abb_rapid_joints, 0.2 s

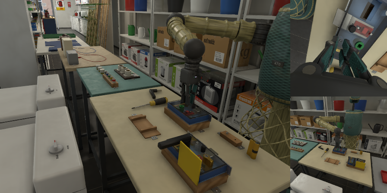R joints 98 35 77 109 94 82 -25, 689 -55 79, -1 -2 -100, 99 14 -1, 14. Torso joints 637. Camera 1216 625 452, -38 -83 -40, -91 41 2
MoveAbsJ [97.8,35.1,77.5,108.6,93.6,81.6,-25.5], vmax, fine, tool0;
g_MoveTo 14.5;
Set_torso [637.4];

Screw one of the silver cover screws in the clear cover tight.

MoveAbsJ [97.7,35.0,77.3,108.6,93.4,81.4,-25.2], vmax, fine, tool0;
